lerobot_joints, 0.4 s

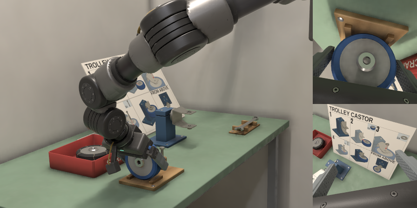R joints 122 -10 134 116 77 -25 -47, 604 -262 369, 66 39 -63, 54 -84 5, 110. L joints 62 47 -95 66 -48 37 15, 508 305 56, -7 -71 -71, 99 -11 0, 110. Torso joints 871. Base. Camera -53 1321 472, 44 -87 -22, -89 -45 -4
{"right_j1.pos": 122.5, "right_j2.pos": -10.2, "right_j3.pos": 134.5, "right_j4.pos": 116.4, "right_j5.pos": 76.7, "right_j6.pos": -25.1, "right_j7.pos": -47.0, "right_grip.pos": 100, "left_j1.pos": 62.0, "left_j2.pos": 46.5, "left_j3.pos": -95.1, "left_j4.pos": 66.0, "left_j5.pos": -47.8, "left_j6.pos": 36.7, "left_j7.pos": 15.3, "left_grip.pos": 100, "t1.pos": 871.1, "forward.pos": 0.0, "left.pos": 0.0, "turn_left.pos": 0.0}

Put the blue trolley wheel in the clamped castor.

{"right_j1.pos": 122.5, "right_j2.pos": -10.3, "right_j3.pos": 134.5, "right_j4.pos": 116.5, "right_j5.pos": 76.7, "right_j6.pos": -25.1, "right_j7.pos": -47.0, "right_grip.pos": 100, "left_j1.pos": 62.0, "left_j2.pos": 46.5, "left_j3.pos": -95.1, "left_j4.pos": 66.0, "left_j5.pos": -47.9, "left_j6.pos": 36.6, "left_j7.pos": 15.3, "left_grip.pos": 64, "t1.pos": 871.1, "forward.pos": -0.1, "left.pos": 0.0, "turn_left.pos": 0.0}
